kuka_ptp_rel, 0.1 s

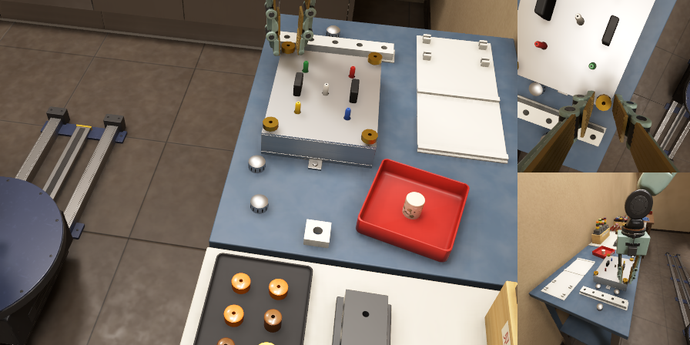R joints -13 51 99 0 30 -92, 816 176 79, 0 0 -100, -97 -24 0, 35. Torso joints 227. Camera 916 -806 782, -10 66 -74, 99 17 1

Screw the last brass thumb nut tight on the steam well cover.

PTP_REL {A1 -0.02, A2 -0.08, A3 0.09, A4 0.03, A5 -0.06, A6 -2.10}
GRIP(14.0)
